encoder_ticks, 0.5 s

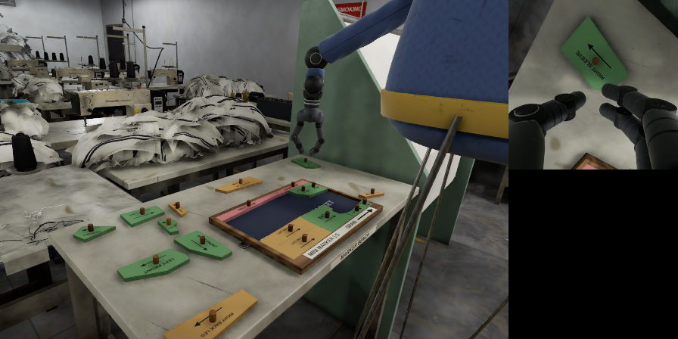R joints 91 65 -123 90 -58 0 -94, 679 -615 80, -1 1 -100, -87 -50 0, 20, tips 0 -22 177, 15 21 178, -15 20 178. Torso joints 903. Base. Camera 47 505 427, 59 -73 -33, -76 -64 5
3081,2787,647,3076,1391,2053,975,20,0,-22,177,15,21,178,-15,20,178,903,0,0,2048

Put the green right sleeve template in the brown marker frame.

3061,2772,648,3006,1409,2077,932,19,0,-22,177,15,21,178,-15,20,179,903,0,0,2048
